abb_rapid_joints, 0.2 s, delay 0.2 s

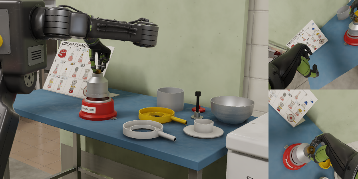R joints 77 53 -81 128 46 -92 85, 451 -194 210, 0 -1 -100, 97 -23 0, 28, tips 16 24 124, 24 68 125, 6 66 125, -10 43 56, -22 42 51. L joints 114 50 -105 111 86 -56 36, 495 145 313, -2 -1 -100, -87 49 1, 25, tips 16 -19 106, 17 -74 107, 7 -43 74, -10 -40 66, -21 -40 59. Torso joints 433. Base. Camera -1215 -840 524, 94 27 -22, 28 -96 1
T_ROB_R: MoveAbsJ [77.0,52.8,-80.5,127.8,46.0,-91.9,85.0], vmax, fine, tool0;
T_ROB_R: g_MoveTo 27.7;
T_ROB_R: Set_thumb [16.0,24.3,124.4];
T_ROB_R: Set_index [24.1,68.0,125.2];
T_ROB_R: Set_middle [6.1,66.0,125.0];
T_ROB_R: Set_ring [-10.0,42.8,56.0];
T_ROB_R: Set_little [-22.0,42.1,50.6];
T_ROB_L: MoveAbsJ [114.2,49.9,-105.3,111.0,85.7,-56.5,35.9], vmax, fine, tool0;
T_ROB_L: g_MoveTo 24.9;
T_ROB_L: Set_thumb [16.5,-18.8,106.2];
T_ROB_L: Set_index [16.7,-74.4,107.3];
T_ROB_L: Set_middle [6.7,-43.1,73.8];
T_ROB_L: Set_ring [-9.7,-40.2,66.3];
T_ROB_L: Set_little [-21.2,-39.5,59.4];
Set_torso [432.7];
Set_base [0.0,0.0,0.0];

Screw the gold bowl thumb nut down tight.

T_ROB_R: MoveAbsJ [78.5,64.2,-81.3,121.4,68.1,-58.3,28.4], vmax, fine, tool0;
T_ROB_R: g_MoveTo 41.3;
T_ROB_R: Set_thumb [14.9,19.1,124.5];
T_ROB_R: Set_index [24.1,75.4,125.4];
T_ROB_R: Set_middle [6.1,74.8,125.1];
T_ROB_R: Set_ring [-9.9,40.9,60.1];
T_ROB_R: Set_little [-22.0,40.6,54.1];
T_ROB_L: MoveAbsJ [114.1,49.8,-105.3,110.9,85.7,-56.4,35.8], vmax, fine, tool0;
T_ROB_L: g_MoveTo 25.2;
T_ROB_L: Set_middle [6.7,-43.1,73.9];
T_ROB_L: Set_little [-21.1,-39.5,59.5];
